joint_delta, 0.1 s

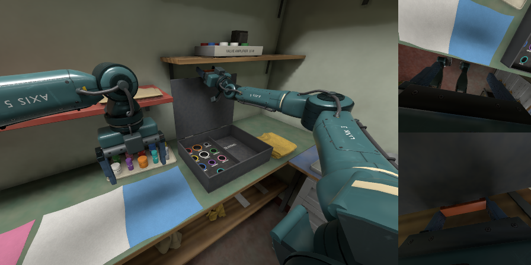R joints 107 61 -111 68 -61 -22 160, 711 -484 417, 95 -3 32, 3 100 0, 80. L joints 110 2 -91 82 -70 93 -100, 411 -70 239, 0 0 -100, 0 -100 0, 110. Torso joints 366. Base. Head -33 30. Camera 105 -49 497, 73 -47 -50, -55 -84 0

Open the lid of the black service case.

R476465517436436509569497 L500499500499500500500500 B500500500 E500501
